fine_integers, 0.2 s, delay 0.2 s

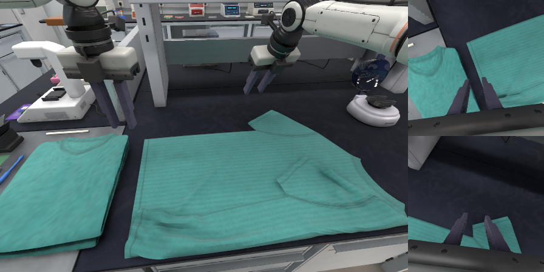R 724 -209 996, 44 11 -89, 24 -97 0, 44. L 511 176 1022, 0 0 -100, -11 -99 0, 32. Base. Head -3 41. Camera 153 -4 1282, 75 -4 -66, -5 -100 0
72382,-20858,99638,-29768,-3578,-7158,4450,51130,17592,102196,31352,-1785,18,3155,0,0,0,-493,7189

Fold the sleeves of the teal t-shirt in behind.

72429,-20863,99590,-29770,-3577,-7150,4450,51168,17618,102178,31353,-1786,9,3155,343,-2,55,-481,7177
